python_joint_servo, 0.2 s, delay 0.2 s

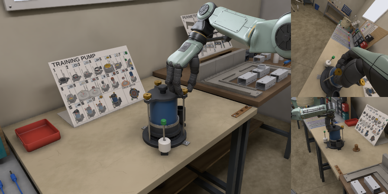R joints 12 37 62 38 -102 -91, 674 -7 202, 0 0 -100, 7 100 0, 26, tips 20 33 149, 31 78 150, 8 79 150, -13 49 80. Torso joints 820. Base. Camera 101 508 516, 78 -48 -40, -55 -83 -6
arm.servo_j([0.214, 0.650, 1.084, 0.658, -1.788, -1.586])
arm.gripper.move(0.026)
arm.move_thumb(0.020, 0.033, 0.149)
arm.move_index(0.031, 0.078, 0.150)
arm.move_middle(0.008, 0.079, 0.150)
arm.move_ring(-0.013, 0.049, 0.080)
torso.move(0.820)
base.move(0.000, 0.000, 0.000)

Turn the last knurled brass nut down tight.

arm.servo_j([0.213, 0.656, 1.072, 0.658, -1.790, -1.585])
arm.gripper.move(0.018)
arm.move_thumb(0.020, 0.039, 0.149)
arm.move_index(0.031, 0.074, 0.150)
arm.move_middle(0.008, 0.074, 0.150)
base.move(0.000, 0.000, -0.001)
